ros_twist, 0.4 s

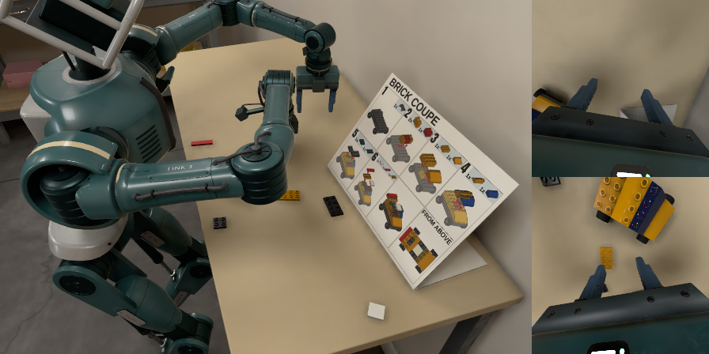R 394 76 963, 0 1 -100, -23 97 1, 54. L 503 282 973, 1 1 -100, 100 2 1, 78. Base. Camera 376 -737 1661, -1 73 -69, 100 1 -1

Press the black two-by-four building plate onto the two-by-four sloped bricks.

right_twist: {linear: {x: 0.131, y: -0.071, z: -0.029}, angular: {x: 0.00, y: -0.01, z: -1.75}}
right_gripper: {position: 0.054}
left_twist: {linear: {x: 0.000, y: 0.000, z: 0.000}, angular: {x: 0.00, y: 0.00, z: 0.00}}
left_gripper: {position: 0.078}
cmd_vel: {linear: {x: 0.000, y: 0.000}, angular: {z: 0.000}}
